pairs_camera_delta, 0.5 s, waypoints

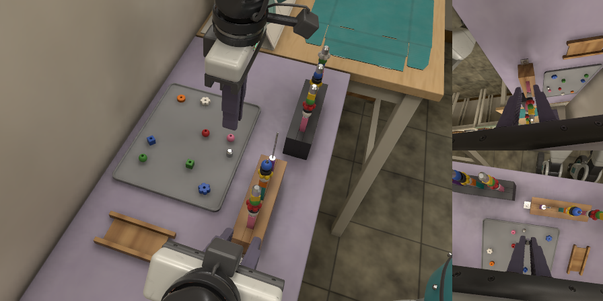R 11 -55 646, -4 60 80, -34 74 -58, 12. L 19 125 528, 22 -9 97, -94 -28 19, 28. Base. Camera 605, 3 -61 -79

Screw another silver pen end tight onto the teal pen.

R: position x=+44 y=+34 z=-104 rotation rx=-0.3 ry=+0.1 rz=-0.1 grip=-12 | L: position x=+0 y=+0 z=+1 rotation rx=+0.2 ry=-0.1 rz=+0.7 | base forward=-1 left=+0 turn_left=+0.0
